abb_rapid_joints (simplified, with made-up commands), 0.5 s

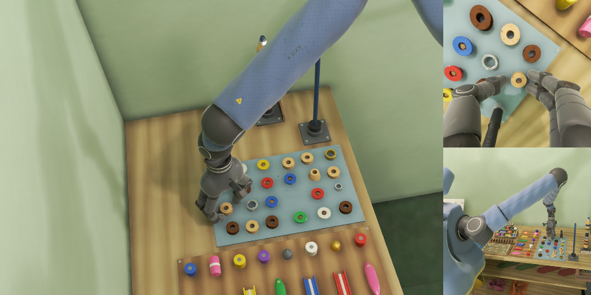R joints -53 136 22 97 -46 21 103, 771 -514 22, 1 0 -100, 84 54 1, 38, tips 0 -31 176, 15 29 178, -15 29 178. Torso joints 570. Base. Camera 696 201 1220, 5 -60 -80, -99 6 -11
MoveAbsJ [-52.6,136.4,21.5,97.1,-46.4,20.8,103.1], v10, fine, tool0;
g_MoveTo 37.7;
Set_thumb [0.0,-30.8,176.0];
Set_index [15.2,29.5,178.1];
Set_middle [-15.2,29.4,177.9];
Set_torso [570.3];
Set_base [0.0,0.0,0.0];

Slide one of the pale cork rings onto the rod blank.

MoveAbsJ [-52.9,136.3,21.5,97.0,-46.2,20.7,103.1], v10, fine, tool0;
g_MoveTo 20.6;
Set_thumb [0.0,-18.5,173.7];
Set_index [15.2,18.3,176.2];
Set_middle [-15.2,19.0,176.0];
Set_base [-0.1,-0.1,0.0];
